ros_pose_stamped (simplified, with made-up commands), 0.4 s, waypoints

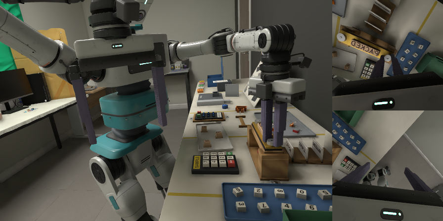R 385 -331 240, 0 -1 -100, -48 -88 1, 128. L 573 -9 111, 0 0 -100, 87 -49 0, 24. Base. Camera 688 -567 378, -62 73 -29, 78 62 -12
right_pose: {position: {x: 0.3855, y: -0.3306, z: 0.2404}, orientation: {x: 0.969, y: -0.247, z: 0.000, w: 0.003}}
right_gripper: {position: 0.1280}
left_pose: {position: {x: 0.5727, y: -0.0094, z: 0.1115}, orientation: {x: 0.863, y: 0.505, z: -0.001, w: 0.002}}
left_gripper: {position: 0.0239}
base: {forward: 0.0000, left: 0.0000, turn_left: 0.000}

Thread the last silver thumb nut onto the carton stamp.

right_pose: {position: {x: 0.3854, y: -0.3306, z: 0.2405}, orientation: {x: 0.969, y: -0.247, z: 0.000, w: 0.003}}
left_pose: {position: {x: 0.5734, y: -0.0102, z: 0.1115}, orientation: {x: 0.998, y: 0.063, z: 0.001, w: 0.000}}
left_gripper: {position: 0.0131}
base: {forward: 0.0000, left: 0.0001, turn_left: 0.000}
